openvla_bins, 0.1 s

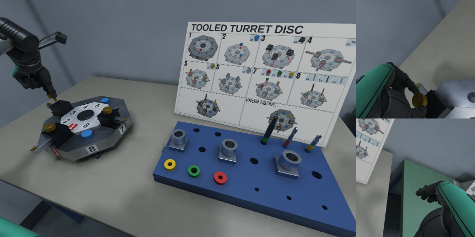R 476 -11 103, 4 76 65, 67 -50 55, 96, tips 15 -12 123, 21 106 124, 4 106 125, -13 107 122, -28 104 102. L -464 -94 546, 5 76 64, 84 32 -43, 12, tips 15 -27 124, 15 -64 126, 7 -45 62, -10 -42 56, -22 -41 51. Base. Head 17 32. Camera 385, -4 -76 -65

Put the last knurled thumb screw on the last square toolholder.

128 128 128 128 128 128 255 128 128 128 128 128 128 128 128 128 128 128 128 128 128 128 128 129 130 128 128 128 0 128 128 128 128 128 128 128 128 128 128 128 128 128 128 128 128 128 128 128 128
